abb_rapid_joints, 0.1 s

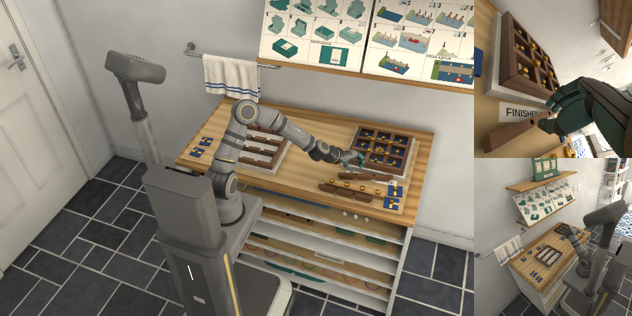R joints 0 43 -55 111 -42 -23 58, 431 -394 72, 10 -34 -94, 73 -61 30, 22, tips 13 22 104, 18 57 105, 4 57 105. Torso joints 446. Base. Camera -837 -626 1341, 63 38 -68, 43 -90 -11
MoveAbsJ [-0.1,43.0,-54.8,110.9,-41.8,-22.7,57.7], vmax, fine, tool0;
g_MoveTo 21.8;
Set_thumb [12.9,22.4,104.5];
Set_index [17.9,56.6,105.4];
Set_middle [3.6,57.0,105.2];
Set_torso [445.9];
Set_base [0.0,0.0,0.0];

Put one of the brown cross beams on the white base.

MoveAbsJ [11.6,40.7,-48.0,105.4,-64.0,-30.5,63.8], vmax, fine, tool0;
g_MoveTo 21.7;
Set_thumb [12.8,23.3,104.4];
Set_index [17.9,56.7,105.4];
Set_middle [3.6,56.9,105.2];
Set_base [0.0,-0.1,0.0];
